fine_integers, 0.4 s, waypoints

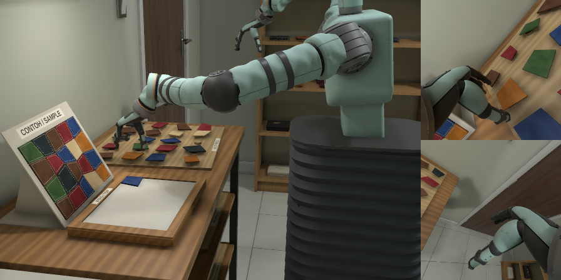R 361 -377 274, 0 0 -100, 91 -42 0, 81, tips 13 -10 103, 18 89 104, 3 90 105. L 632 165 54, 0 1 -100, -100 2 0, 46, tips 13 1 104, 12 -79 105, 5 -36 62. Base. Camera 146 1393 486, 19 -93 -30, -98 -20 0
36078,-37677,27421,-26470,-16898,-51,8060,1260,-1036,10329,1783,8899,10428,339,8963,10528,63185,16456,5442,-21893,22415,33,4621,1288,119,10415,1212,-7884,10525,531,-3640,6234,0,0,0

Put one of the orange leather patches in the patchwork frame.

36075,-37655,27432,-26469,-16897,-53,8060,1258,-1031,10331,1785,8896,10429,337,8961,10529,63227,16423,5057,-21903,22532,15,4633,1284,107,10417,1214,-7904,10523,533,-3652,6186,-1,10,-1
